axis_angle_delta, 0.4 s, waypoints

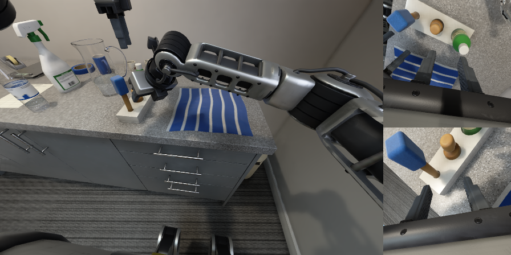R 457 212 403, 35 62 -70, 75 -63 -18, 53. L 570 290 524, 0 -1 -100, 97 23 0, 37. Base. Head 8 46. Camera 120 11 630, 69 10 -72, 14 -99 0

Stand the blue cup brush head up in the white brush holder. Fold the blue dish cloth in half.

right position: 2.3 -6.3 -0.1; rotation: 0.02 0.71 -0.71 26.9; gripper: 4.5
left position: 0.0 0.0 0.0; rotation: 0.07 -1.00 0.06 0.5
base: 0.0 0.0 0.0
